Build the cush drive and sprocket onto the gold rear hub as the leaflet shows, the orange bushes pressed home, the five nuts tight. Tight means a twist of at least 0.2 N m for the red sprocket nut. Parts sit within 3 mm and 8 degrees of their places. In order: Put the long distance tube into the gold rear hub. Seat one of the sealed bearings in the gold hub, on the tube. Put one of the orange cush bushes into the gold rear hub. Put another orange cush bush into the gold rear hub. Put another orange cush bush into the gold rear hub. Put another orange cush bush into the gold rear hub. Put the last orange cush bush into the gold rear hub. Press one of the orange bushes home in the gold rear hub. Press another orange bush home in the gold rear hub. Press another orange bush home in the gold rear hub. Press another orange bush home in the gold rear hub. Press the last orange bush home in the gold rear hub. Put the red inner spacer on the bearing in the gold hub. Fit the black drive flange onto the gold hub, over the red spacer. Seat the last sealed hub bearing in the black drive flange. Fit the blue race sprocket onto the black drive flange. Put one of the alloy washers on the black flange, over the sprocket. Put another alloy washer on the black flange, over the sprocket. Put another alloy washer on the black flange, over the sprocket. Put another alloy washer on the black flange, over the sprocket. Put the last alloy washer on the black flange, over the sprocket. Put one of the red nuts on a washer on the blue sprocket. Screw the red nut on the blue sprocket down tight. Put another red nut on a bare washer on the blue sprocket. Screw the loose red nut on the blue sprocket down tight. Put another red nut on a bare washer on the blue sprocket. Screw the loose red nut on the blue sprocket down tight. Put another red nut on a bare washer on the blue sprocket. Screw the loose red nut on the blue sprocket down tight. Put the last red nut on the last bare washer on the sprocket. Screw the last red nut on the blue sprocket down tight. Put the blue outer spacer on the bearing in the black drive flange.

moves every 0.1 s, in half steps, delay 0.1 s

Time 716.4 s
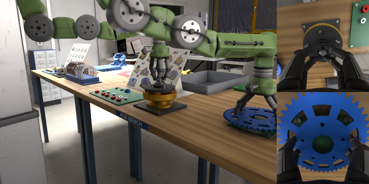C515 R603574436500600500441501580126t519426645i518575645m482575645r482426646e530498415 L521547500500600500454500589004t519511646i518491645m482490645r482509645e447491480

L496516500
L496520500
L498518500
L498512500
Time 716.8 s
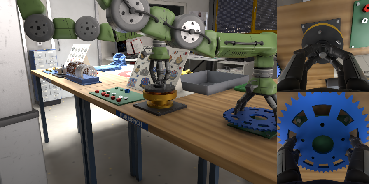C515 R603574436500600500441501580126t519426645i518575645m482575645r482426646e530498415 L521551500499600500454500589008t519512646i518489646m482488646r482512646e447492480

hold
hold
hold
R498476500 L496484500t499500501i500499501
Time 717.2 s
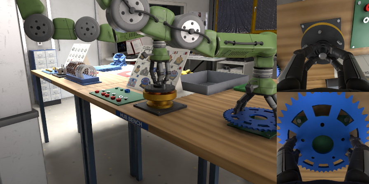C515 R603574436500600500441501580126t519426645i518575645m482575645r482426646e530498416 L521551500500600500454500589007t519512646i518489646m482488646r482511646e447492480

R496452502 L496460500t499504501i500495501m500496501r500505501
R490426508 L494432504t500506500i500493500m500494500r500507500
R472412518 L484420508500502500500r500506500
R446420536 L464436528500506500500i500497500
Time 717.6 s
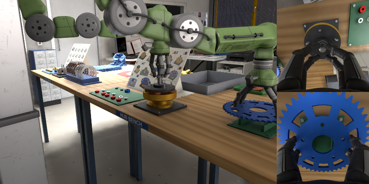C515 R601563438500600500441500580126t519426645i518575645m482575645r482426646e526497415 L521539501500600500455500589018t518517647i518483647m482484646r482517647e446487480

R426440553 L444462550500510500500i500499500r500501500
R415458563 L431488567500512500500
R413464569i500454506r500550506 L425502575500512500500
R415468569e450500516 L423512577500514500500
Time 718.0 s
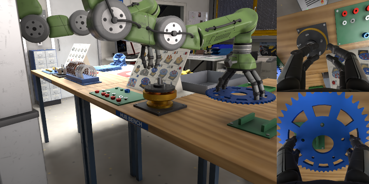C515 R584553450501600500441501580126t519426645i518575645m482575645r482426646e514499419 L508535514500600500462500592020t519518646i518482647m482482646r482518647e438487484

R415470567e452498516 L423512577500514502500e464528522
R413470565e454500516 L423512575500514502500e468528522
R411470565e458500516 L423512575500514500500
R413466567e462494516 L423510577502514500500
